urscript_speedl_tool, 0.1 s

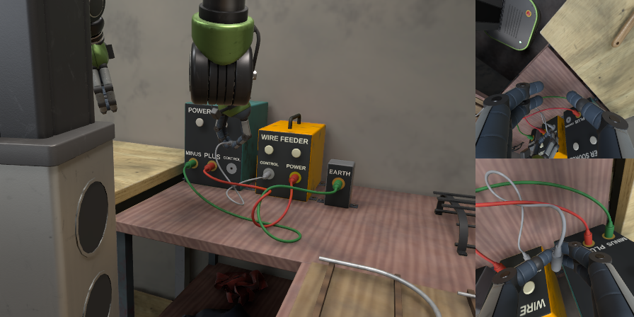R -8 199 1007, -3 95 32, -84 -20 51, 4, tips 0 -10 143, 12 9 145, -12 15 146. L -304 95 895, 19 98 8, -34 -1 94, 33, tips 0 26 145, 12 -24 147, -12 -24 147. Base. Camera 1219, 1 23 97, 100 -4 0

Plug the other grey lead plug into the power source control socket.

speedl(in_tool([-0.037, 0.023, 0.204, 0.01, 0.17, -0.28]), a=5) # right
rq_move(255) # right
set_thumb([0.000, 0.000, 0.000]) # right
set_index([0.000, 0.000, 0.000]) # right
set_middle([0.000, 0.000, 0.000]) # right
speedl(in_tool([0.004, 0.001, -0.001, 0.00, 0.00, 0.00]), a=5) # left
rq_move(189) # left
set_thumb([0.000, 0.000, 0.000]) # left
set_index([0.000, 0.000, 0.000]) # left
set_middle([0.000, 0.000, 0.000]) # left
set_base([0.000, 0.000, 0.00])
